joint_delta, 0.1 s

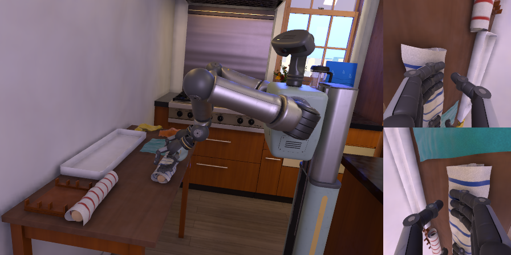R joints 110 20 -123 122 -65 -40 10, 564 -99 61, 68 -1 -74, -74 -1 -68, 13, tips 0 -17 145, 23 14 146, 0 14 146, -23 13 146. L joints 108 16 -121 120 -67 -40 12, 566 72 61, 69 -1 -72, 72 0 69, 13, tips 0 17 145, 23 -13 146, 0 -14 146, -23 -14 146. Torso joints 683. Base. Camera 315 1155 545, 11 -96 -27, -99 -14 8

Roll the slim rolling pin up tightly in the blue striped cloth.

R493500496486511488485503t500501499i500502501m500502500r500503501 L494500495486511485485503t500500500i500497501m500498501r500498500 B500500500
